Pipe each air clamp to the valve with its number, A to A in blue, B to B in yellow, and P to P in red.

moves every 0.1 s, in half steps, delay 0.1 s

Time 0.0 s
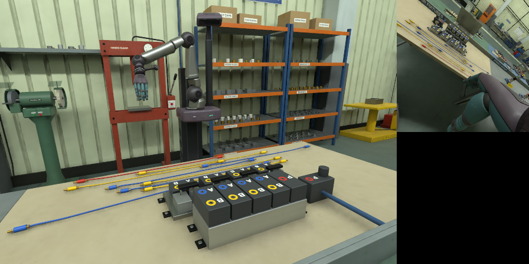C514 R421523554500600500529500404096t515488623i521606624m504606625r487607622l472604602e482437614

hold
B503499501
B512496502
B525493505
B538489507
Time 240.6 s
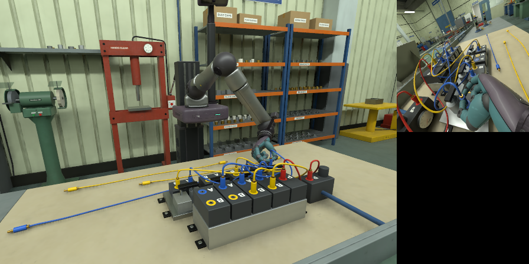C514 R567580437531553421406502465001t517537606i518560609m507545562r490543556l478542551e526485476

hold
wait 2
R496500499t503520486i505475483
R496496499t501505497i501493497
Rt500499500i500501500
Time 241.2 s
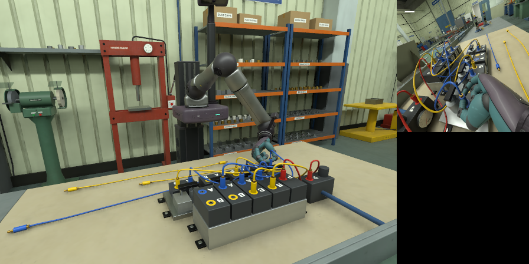C514 R567580437530553421406502465001t517536606i518559609m507545562r490543556l478542551e526485476

R498494500t500497500i500504500
R498490500t500494502i499507500m500500501r500499501l500500501
R496486499t501494501i499505499m500499505r500498504l500499504
R496484499505500509500t501497500i499502499m500498507l501497504
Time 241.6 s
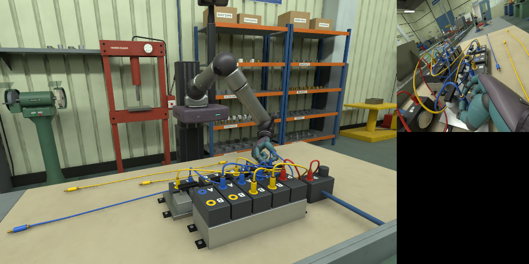C514 R567579436530553421406502465008t516532607i518564609m507545563r490543556l478542551e525484476

R496482499509500518500i500499499m500498508r500498506l501499504
R498482498512498524500m500500506r500500504
R498482498514498526500m499501504r500500504l500500502
Rm499501503r500500502l500500502
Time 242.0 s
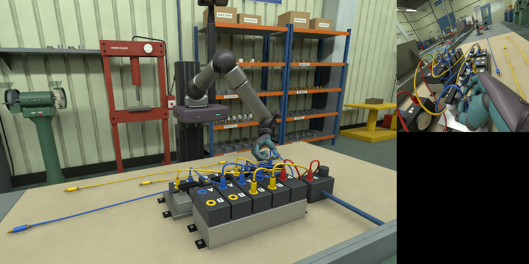C514 R567576436525559424407494464009t517530606i518564608m507543572r490541562l478540556e525481478

Rm500500502r500500502
Rr500500502l501500502
hold
Rr500499501
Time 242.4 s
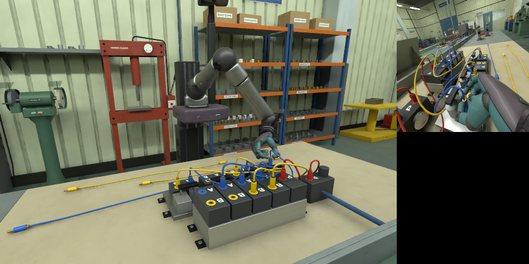C514 R566576436522564426407490464009t517530606i518564608m507543574r490540566l479540559e525480478

Rl500499501
Rt500505500i500495500
R495500503
Ri501495500
Ri500496500
R496500501t500501500
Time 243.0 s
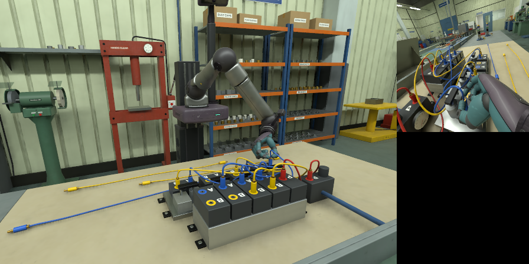C514 R566576436522563426407490464002t517535606i518559608m507543574r490540566l478539559e525481478

R498504502t500498500i500499500
R498510502t501502498i501495497m500500499r500500499l501501499
R500516502t501508495i502490494m500500497r500500497l501501498
R500522500t501512493i503487492l501500497
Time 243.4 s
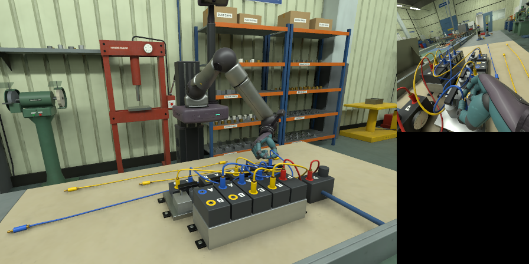C514 R566577436522563426407490464000t519535605i519556607m507543574r490540565l479539559e526481478

R500526502t500511495i502489494m500500497r500500497l501500497
R500532502502500502500t499510496m500500497r500500497e507530491
R502536502m500500497r500500497l500500498
R502538502t497508497i499490496m500500497r500500497l500500498
